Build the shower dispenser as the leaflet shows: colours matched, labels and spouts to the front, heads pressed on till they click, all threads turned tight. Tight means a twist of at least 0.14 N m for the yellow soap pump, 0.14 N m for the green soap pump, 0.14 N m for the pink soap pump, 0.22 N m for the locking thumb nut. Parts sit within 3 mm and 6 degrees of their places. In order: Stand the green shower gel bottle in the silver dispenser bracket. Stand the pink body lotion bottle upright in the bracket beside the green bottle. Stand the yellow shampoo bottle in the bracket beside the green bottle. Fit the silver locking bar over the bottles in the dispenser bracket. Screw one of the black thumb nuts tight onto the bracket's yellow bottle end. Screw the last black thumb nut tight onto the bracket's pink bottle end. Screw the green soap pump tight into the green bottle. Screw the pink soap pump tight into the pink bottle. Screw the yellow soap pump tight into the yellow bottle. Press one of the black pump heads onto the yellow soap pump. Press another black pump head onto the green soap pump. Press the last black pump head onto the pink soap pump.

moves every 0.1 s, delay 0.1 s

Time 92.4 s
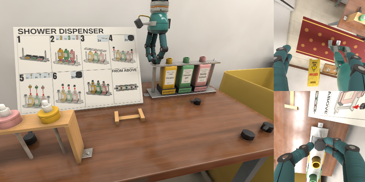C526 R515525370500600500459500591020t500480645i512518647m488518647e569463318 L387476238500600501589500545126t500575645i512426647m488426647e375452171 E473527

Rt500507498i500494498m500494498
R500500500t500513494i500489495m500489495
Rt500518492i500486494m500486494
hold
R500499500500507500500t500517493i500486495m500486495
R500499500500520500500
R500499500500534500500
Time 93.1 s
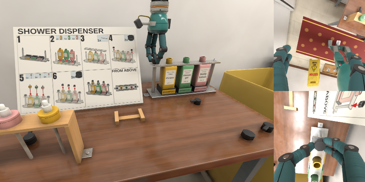C526 R515525370500600499472501596018t500482645i512517646m488517646e568463318 L387476238500600501589500545126t500575645i512426647m488426647e375452171 E473527

R499499500500546500500
R499499500500553500500
R500499500500556500500
R500499500500556500500
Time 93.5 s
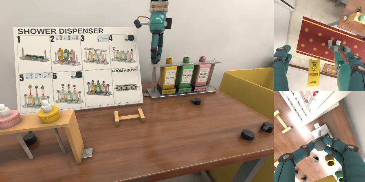C526 R514525370500600500554500584018t500481645i512517646m488517646e568463318 L387476238500600501589500545126t500575645i512426647m488426647e375451171 E473527

R500500500500556500500
R500500500499556501500
R500499500499556501500
R500499500499556500500
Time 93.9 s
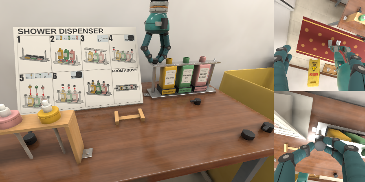C526 R514525370499600500596501526018t500481645i512517646m488517646e568463318 L387476238500600501589500545126t500575645i512426647m488426647e375452171 E473527

R500500500500556500500e498495501
R500500500500556500500
R500499500499556500500
R500499500499556500500
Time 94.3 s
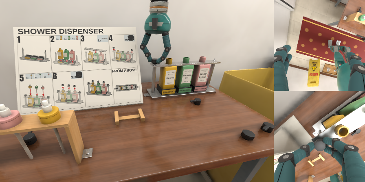C526 R514526371500600500584500446018t500481645i512517646m488517646e568461318 L387476238500600501589500545126t500575645i512426647m488426647e375452171 E473527

R500499500499555500500
R501499500500556500500
R501500500500556500500
R501500500499556500500
